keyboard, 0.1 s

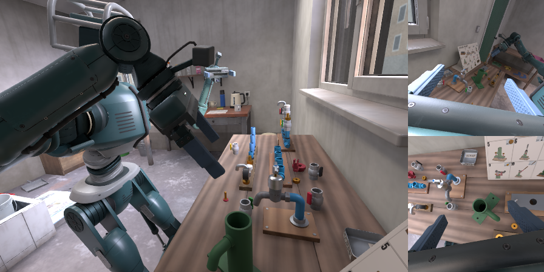R 6 118 313, 54 83 11, -2 14 -99, 110. L 81 -22 911, 15 13 -98, -99 -4 -16, 110. Base. Camera 1222, -2 28 96, 100 9 0

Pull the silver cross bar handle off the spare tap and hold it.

R> d4 f15 s5 k1 e4 j3
